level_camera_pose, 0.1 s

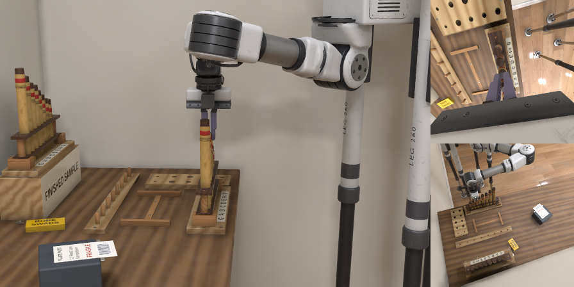R -18 369 1576, 0 100 0, 100 0 -7, 8. Base. Camera 1308, 0 24 97, 100 1 0
R496592644500600500600500493008 B500500500

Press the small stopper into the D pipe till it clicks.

R496589643500600500600500494009
